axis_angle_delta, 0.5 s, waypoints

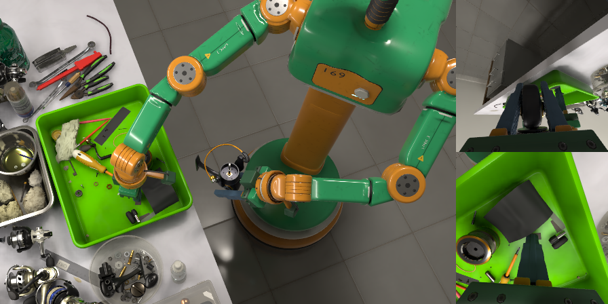R 432 -345 15, 0 0 -100, 98 21 0, 0. L 346 -162 82, -2 -67 -74, 100 -3 0, 32. Camera 765 -56 1261, -39 -10 -92, -39 92 6

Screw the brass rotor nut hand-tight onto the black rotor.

right position: 0.1 -0.5 1.3; rotation: 0.06 0.08 0.99 9.3; gripper: 0.0
left position: 0.0 0.0 0.0; gripper: 0.0
